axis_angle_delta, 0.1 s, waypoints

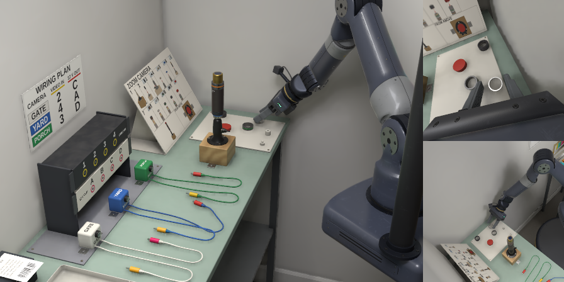R 650 -59 25, 62 36 -70, 50 -87 -1, 48. Camera -671 1115 912, 70 -52 -49, -60 -80 0

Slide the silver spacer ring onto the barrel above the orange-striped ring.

position: 0.4 0.2 -0.8; rotation: -0.61 -0.64 0.48 0.2
